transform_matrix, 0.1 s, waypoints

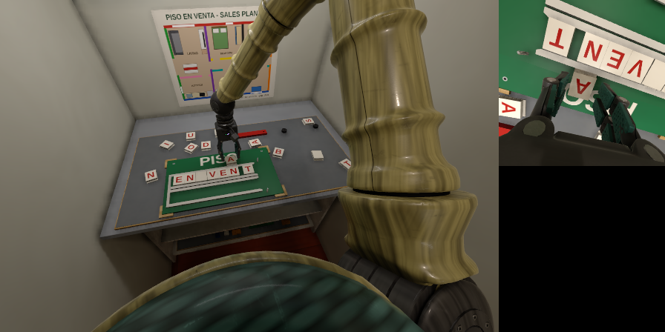R 697 -209 66, -9 0 -100, 19 98 -1, 53. Head -25 48. Camera 123 -34 648, 61 -28 -74, -42 -91 0
matrix: -0.978 0.187 -0.090 0.697 0.187 0.982 0.002 -0.209 0.089 -0.015 -0.996 0.066; gripper: 0.053
head: -0.436 0.839

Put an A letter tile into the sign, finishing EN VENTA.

matrix: -0.977 0.186 -0.106 0.697 0.187 0.982 -0.001 -0.208 0.104 -0.021 -0.994 0.061
head: -0.428 0.835
